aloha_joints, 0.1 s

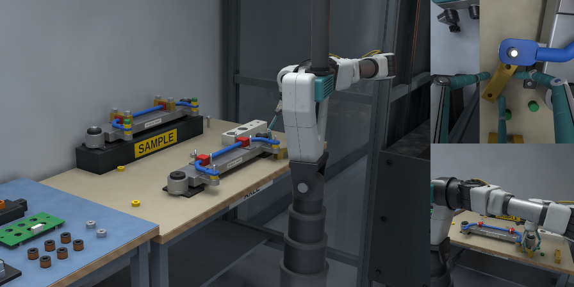R joints 98 116 -106 124 -99 81 -134, 235 -480 856, 0 0 -100, 80 -60 0, 56, tips 0 -34 199, 30 18 200, -30 17 199. Torso joints 342. Base. Camera -466 1726 1648, 40 -86 -32, -91 -42 0
[1.702, 2.026, -1.857, 2.163, -1.728, 1.418, -2.338, 0.32, 0.000, -0.034, 0.199, 0.030, 0.018, 0.200, -0.030, 0.017, 0.199, 0.342, 0.000, 0.000, 0.000]

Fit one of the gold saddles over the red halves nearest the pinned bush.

[1.702, 2.025, -1.858, 2.163, -1.727, 1.419, -2.337, 0.29, 0.000, -0.030, 0.199, 0.027, 0.015, 0.200, -0.027, 0.016, 0.199, 0.342, 0.000, 0.000, 0.000]
